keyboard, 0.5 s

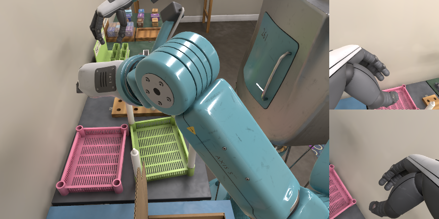R -174 318 672, -16 98 -8, -90 -18 -39, 37, tips 16 21 124, 21 72 126, 4 72 125. L -101 254 351, -4 67 74, 100 1 5, 35, tips 15 -22 124, 21 -72 125, 4 -72 125. Base. Camera 742, -1 68 74, 100 1 0

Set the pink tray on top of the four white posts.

B -8 -108 2.2
